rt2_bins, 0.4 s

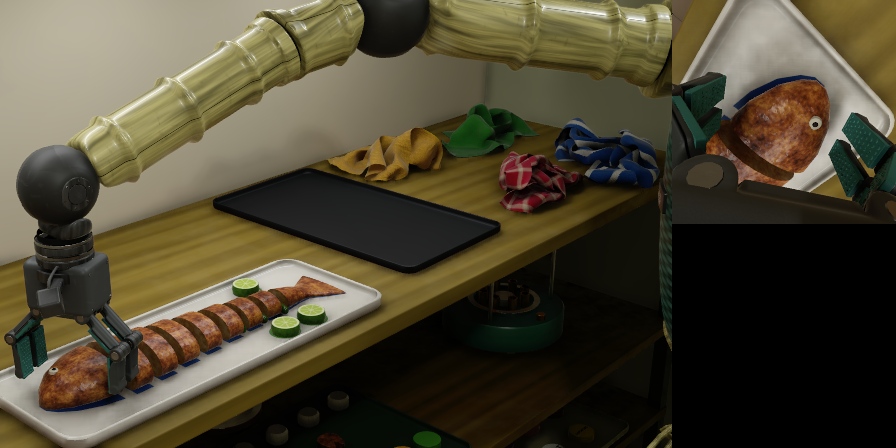R 858 288 37, -1 0 -100, 99 -13 -1, 108. Base. Camera 353 1331 656, 18 -92 -36, -98 -19 0

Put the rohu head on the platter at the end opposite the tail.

0 127 124 183 128 128 142 9 128 128 128
